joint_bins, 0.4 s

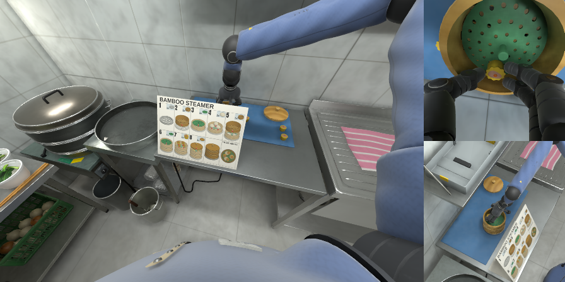R joints 116 29 -121 108 -64 -8 82, 840 -142 117, 38 -6 -92, 10 99 -3, 31, tips 0 -28 177, 15 26 178, -15 26 178. Torso joints 666. Base. Camera 135 -9 619, 66 -3 -75, -5 -100 0

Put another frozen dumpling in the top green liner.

130 128 129 130 126 129 129 54 128 128 128 128 128 128 128 128 128 128 128 128 128
